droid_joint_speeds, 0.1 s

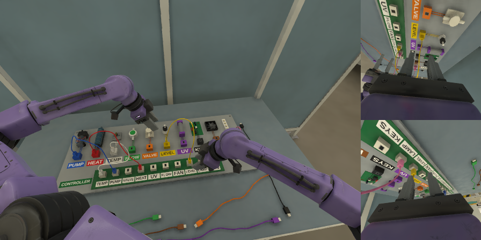R joints 75 18 90 96 -77 -71 -1, 432 113 108, -4 47 -88, -99 -10 -1, 36. L joints 118 88 61 116 -56 -78 -8, 468 329 194, 24 -34 -91, 82 57 0, 36. Torso joints 736. Base. Camera 121 34 691, 61 30 -73, 45 -89 0

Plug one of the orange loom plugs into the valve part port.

[0.66, -0.22, 0.10, -0.01, 0.77, -0.73, 0.26, 0.62, 0.33, -0.34, 0.18, 0.02, 0.37, -0.82, 0.85, 0.62, -0.010, 0.000, 0.000, 0.00]
